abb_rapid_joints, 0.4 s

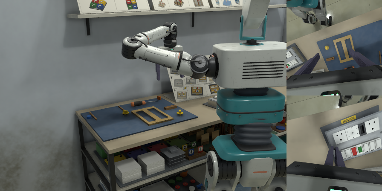R joints 90 23 -98 61 -86 83 -147, 590 -173 70, 0 0 -100, -9 100 0, 8. L joints 147 73 -123 123 -65 101 -117, 330 329 256, 0 0 -100, -26 96 0, 128. Torso joints 394. Base. Camera -1156 515 634, 95 -2 -31, -3 -100 -4
T_ROB_R: MoveAbsJ [90.0,22.6,-98.3,61.1,-86.0,82.6,-147.1], vmax, fine, tool0;
T_ROB_R: g_MoveTo 7.8;
T_ROB_L: MoveAbsJ [146.8,72.8,-122.9,122.5,-65.4,100.6,-117.3], vmax, fine, tool0;
T_ROB_L: g_MoveTo 128.0;
Set_torso [393.5];
Set_base [0.0,0.0,0.0];

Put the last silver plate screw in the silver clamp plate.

T_ROB_R: MoveAbsJ [89.6,22.5,-98.3,61.0,-86.2,82.3,-147.2], vmax, fine, tool0;
T_ROB_R: g_MoveTo 0.3;
